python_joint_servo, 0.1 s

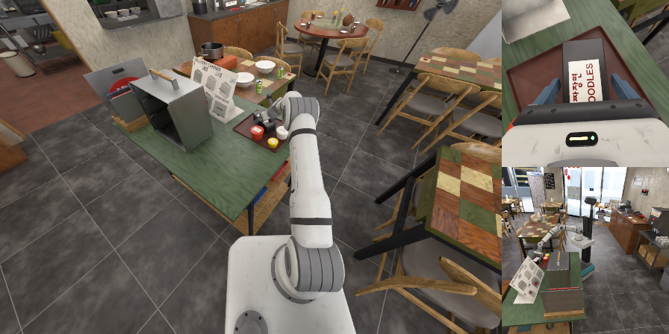R joints 2 63 62 47 26 -67, 888 41 50, 58 30 -76, 46 -89 0, 98. Torso joints 479. Base. Head -2 52. Camera -1 148 703, 61 -2 -79, -3 -100 0
arm.servo_j([0.037, 1.096, 1.077, 0.817, 0.458, -1.169])
arm.gripper.move(0.098)
torso.move(0.479)
base.move(0.000, 0.000, 0.000)
head.move(-0.029, 0.911)

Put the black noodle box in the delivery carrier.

arm.servo_j([0.036, 1.103, 1.069, 0.818, 0.457, -1.168])
